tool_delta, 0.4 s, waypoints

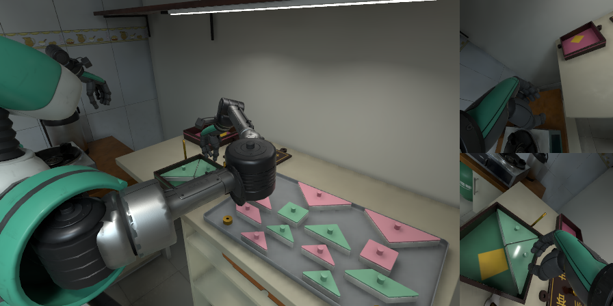R -79 435 833, 1 100 1, -63 1 78, 22, tips 15 28 125, 24 65 125, 6 65 126, -10 41 65, -22 39 59. L -512 285 1013, 1 100 0, -39 1 -92, 36, tips 15 -22 125, 21 -72 126, 4 -73 125, -12 -73 122, -27 -75 109. Base. Camera 529, -1 46 89, 100 3 0

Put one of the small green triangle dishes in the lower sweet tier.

R487392436501500562502t500499500i500501500m500501500r500500500l500500500 L500500500500500500501t500500500m500500500r500500500l500500500 B500500500
